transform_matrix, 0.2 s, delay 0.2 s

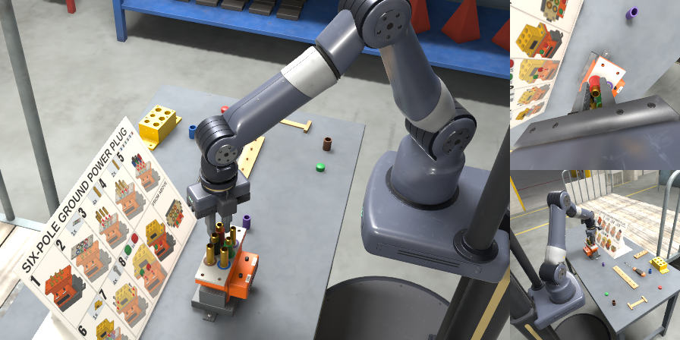R 442 304 968, 0 0 -100, -71 -71 0, 20. Base. Camera 187 1100 1893, 17 -72 -68, -96 -27 4
matrix: 0.706 -0.708 -0.003 0.442 -0.708 -0.706 -0.002 0.304 -0.001 0.003 -1.000 0.968; gripper: 0.020
base: 0.000 0.000 0.000

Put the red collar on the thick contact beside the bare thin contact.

matrix: 0.706 -0.708 -0.003 0.443 -0.708 -0.706 -0.003 0.304 0.000 0.004 -1.000 0.967; gripper: 0.035
